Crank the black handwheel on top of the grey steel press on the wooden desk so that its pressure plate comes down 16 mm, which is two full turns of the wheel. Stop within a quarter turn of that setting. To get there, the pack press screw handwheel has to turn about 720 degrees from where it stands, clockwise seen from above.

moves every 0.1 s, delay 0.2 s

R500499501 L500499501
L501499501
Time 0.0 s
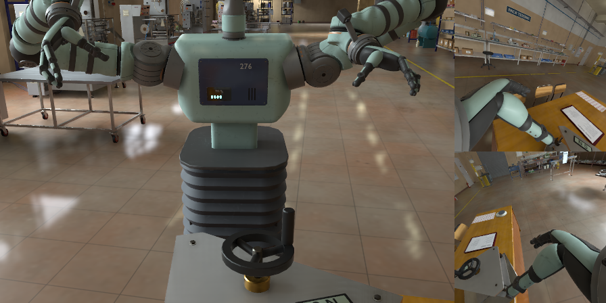C519 R431523440569563465436530429081t513490603i518589604m503590605e371521523 L569532444466552422408498538081t513510603i518411604m503411605e622495527

L503501501502501500500
L506506501505502500500
R501498502 L509511500509503501500e506506506
L510515500512505503500e507508508
L509518500513509506500e511514510
L505521500514512509500e513519508
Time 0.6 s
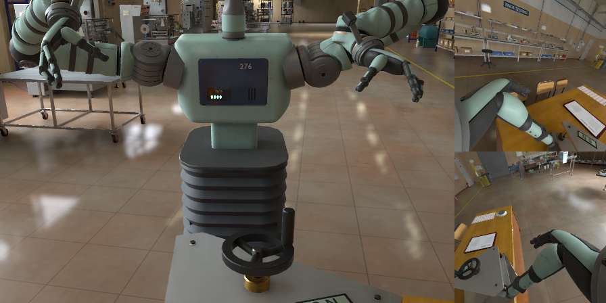C519 R431523440569563465436530429081t513490603i518589604m503590605e371521523 L572536443464558427409494540081t513510603i518411604m503411605e624498529

L499522499513516512500e512524505
L492521498511520517500e513528503
L483516496506523521500e512532498
L475509492501524525500e510535491
L468501488495523528500e507538484
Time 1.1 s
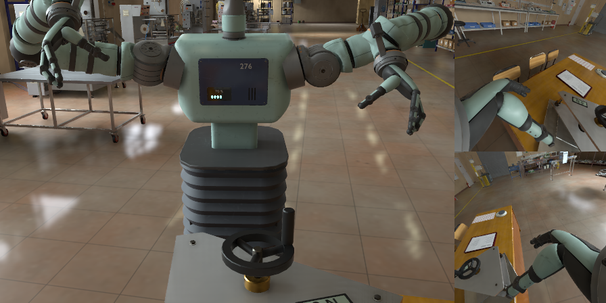C519 R431523440569563465436530429081t513490603i518589604m503590605e371521523 L572547443440564452423469556081t513510603i518411604m503410605e631509532

L465494482490520530500e503537477
L465490476486516529500e499536470
L467489470483510527500e493533464
L468492465483503523500e487525459
L468499462485496517500e482517456
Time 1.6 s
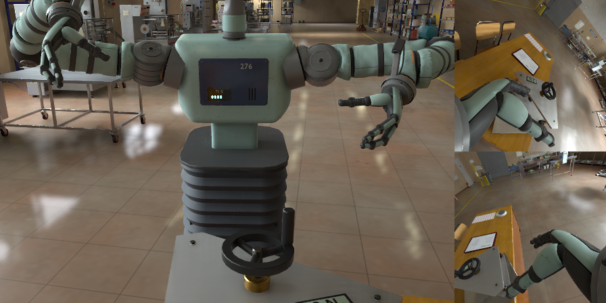C519 R431523440569564465436530429081t513490603i518589604m503590605e371521523 L553547435402516486480450584081t513510603i518411604m503410605e633529522

L469506461488491509500e476510453
L471514461491488501500e474503456
L473521463493486494500
L476524468494486488500
L481525473495486483500e470485466
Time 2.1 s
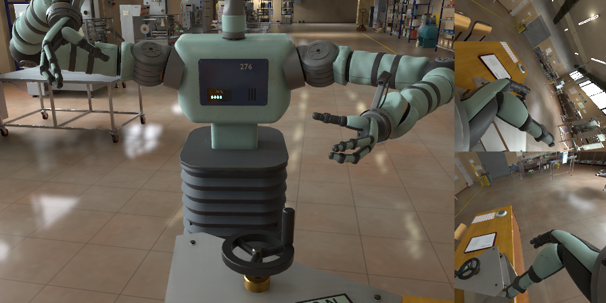C519 R431523440569564465436530429081t513490603i518589604m503590605e371521523 L536548413403487479484469594081t513510603i518411604m503410605e623538499

L487523477496487480500e472485472
L493520481497488479500e474484477
L497515485498490480500
L500510489498492483500
L502506493498495487500
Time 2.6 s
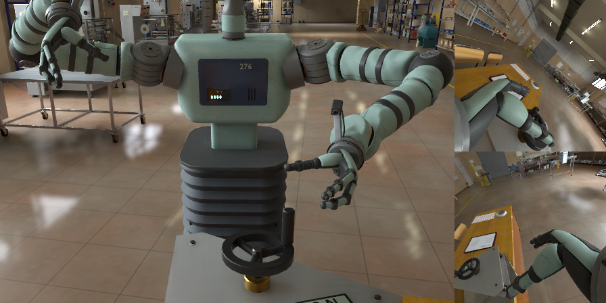C519 R431523440569564465436530429081t513490603i518589604m503590605e371521523 L527563397411513457455488589081t513510603i518411604m503410605e607531482

L502503497499497492500
hold
L500499501
hold
hold
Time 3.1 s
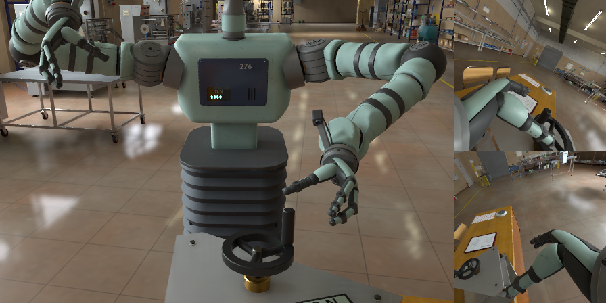C519 R431523440569563465436530429081t513490603i518589604m503590605e371521523 L527567393419529449447500585081t513510603i518411604m503410605e602527478

L501498501
hold
hold
L501497502
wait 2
L500499501m500501500
L493502497t500494501i500506501m500506500
L485506493t500489501i500511501m500512500
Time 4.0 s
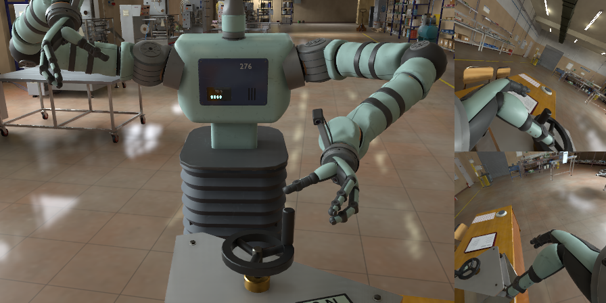C519 R431523440569563465436530429081t513490603i518589604m503590605e371521523 L527567393419529449447500585081t513510603i518411604m503410605e602527478

L480508490t500489501i500512501m500512500
L478509489t500488500i500511500m500512500
L477509489t500489500i500511500m500511500
L478509490t500490500i500506500m500504500
L481508491500499500500t500499500i500500499m500501500
